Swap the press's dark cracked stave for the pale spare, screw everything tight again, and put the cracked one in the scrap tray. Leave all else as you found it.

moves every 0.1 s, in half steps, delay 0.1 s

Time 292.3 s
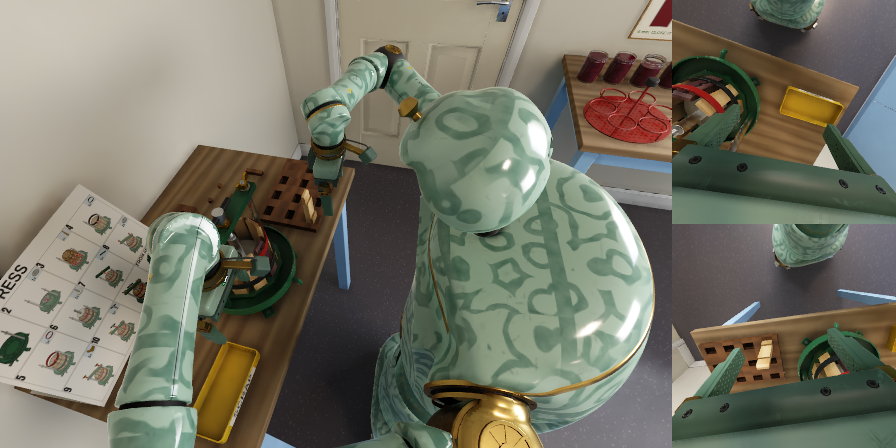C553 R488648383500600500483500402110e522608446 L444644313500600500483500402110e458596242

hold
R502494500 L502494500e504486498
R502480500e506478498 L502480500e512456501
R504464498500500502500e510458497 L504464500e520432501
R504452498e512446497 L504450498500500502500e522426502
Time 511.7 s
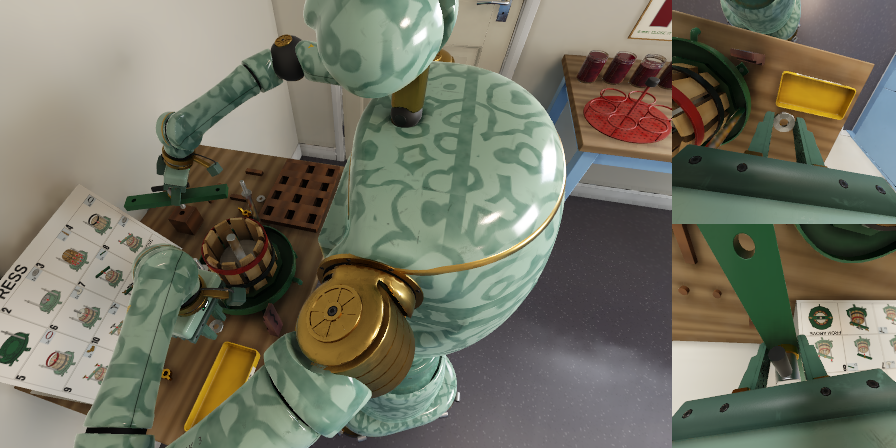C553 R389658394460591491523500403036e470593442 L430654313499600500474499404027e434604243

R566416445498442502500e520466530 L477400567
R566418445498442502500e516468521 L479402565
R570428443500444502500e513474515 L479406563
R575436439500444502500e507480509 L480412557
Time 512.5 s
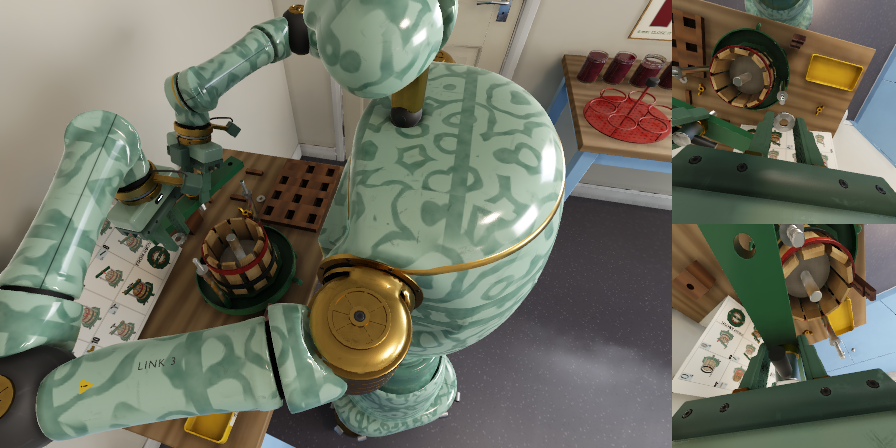C553 R420634368481591463589500454036e474585447 L421620336500600500474500404027e424581266

R547494459498470500500e493504491
R528502478498484500500e494508494
R513498493e500504500 L502498500
R506494496498498502500
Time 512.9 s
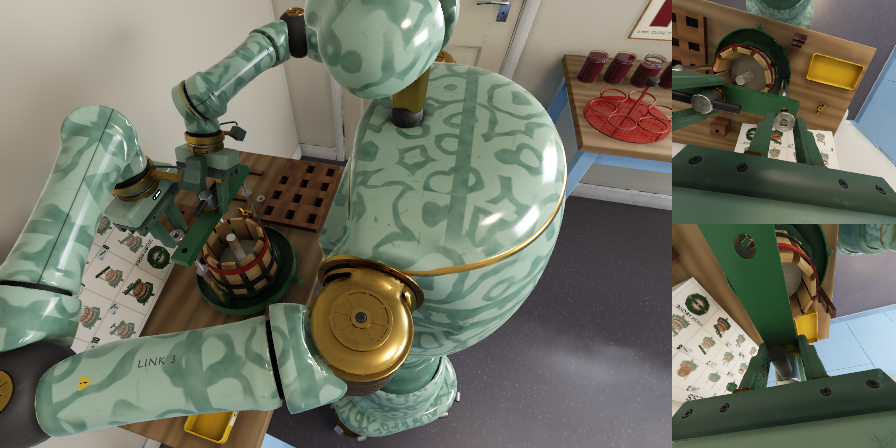C553 R428634361489591460596499473036e473586446 L421619336500600500474500404027e424581266

hold
hold
hold
R504494504
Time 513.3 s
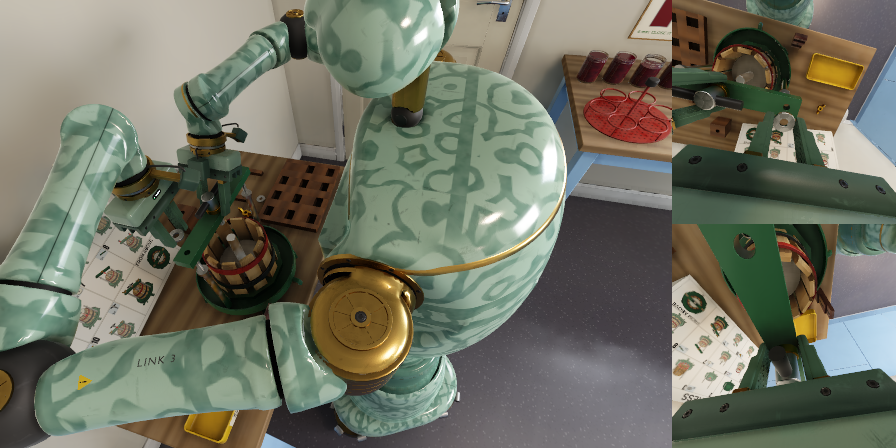C553 R429634361489591460596500473036e473586446 L421619336500600500474500404027e424581266

R506496504498498500500
R504500502
R502504502
R502504500
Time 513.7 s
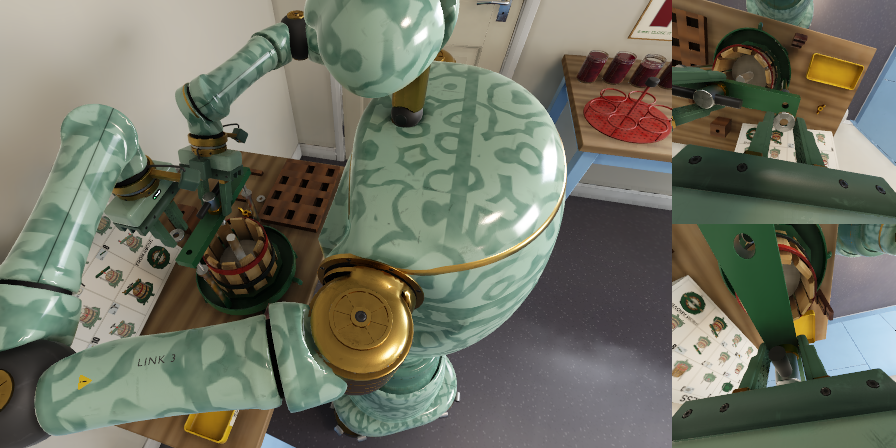C553 R429636362490591459597499474036e473588446 L421619336500600500474500404027e424581266

R504504500
R504504500
R502504500
R502502500
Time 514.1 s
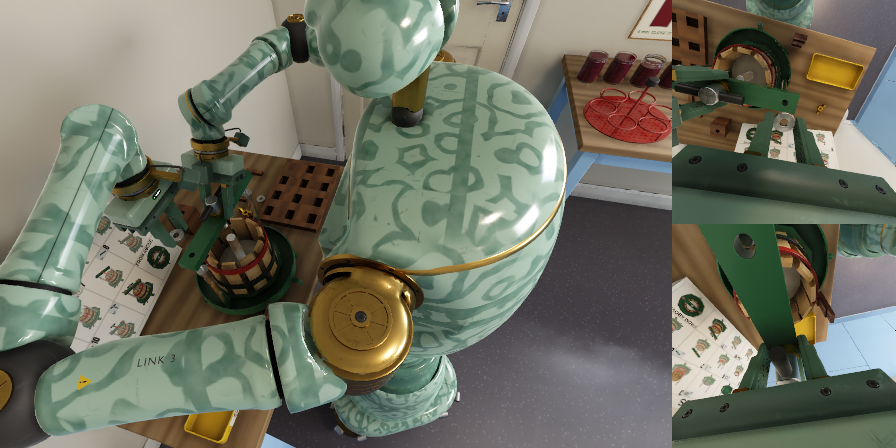C553 R429638361489590459597500474036e473589447 L421619336500600500474500404027e424581266

R502506500
R502508500
R502508500
R502508500
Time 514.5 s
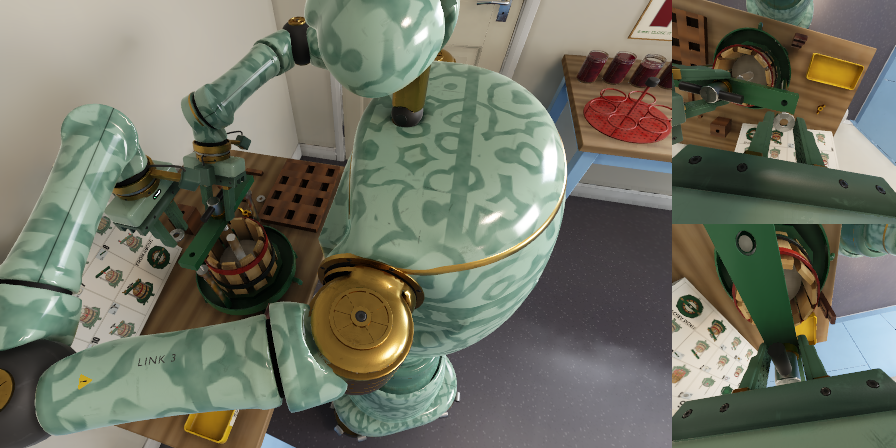C553 R429641362489590459597499474036e473591447 L421619336500600500474500404027e424581266

R502504498
R502502498
R502502498
R502504500
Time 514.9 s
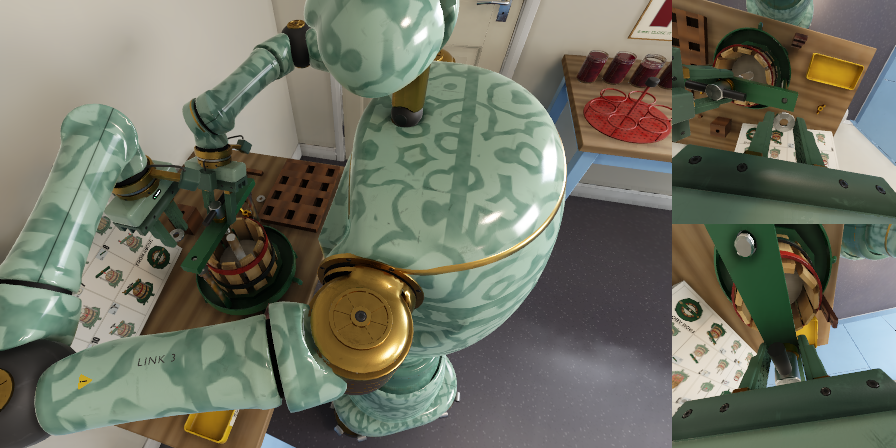C553 R429643362490591459597500474036e473592446 L421619336500600500474500404027e424581266

R502504500
R502504500
R502504500
R502504500
